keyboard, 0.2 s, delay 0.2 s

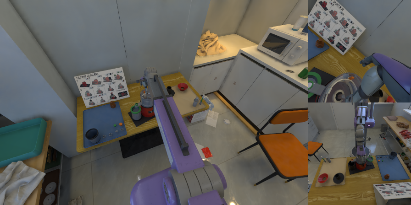R -77 684 750, 2 100 -6, -40 6 92, 93, tips 16 -10 122, 23 103 119, 6 104 123, -8 31 78, -18 32 70. Base. Head -20 49. Camera 1672, 0 75 66, 100 0 0

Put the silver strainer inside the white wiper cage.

> a31 r2 s26 q3
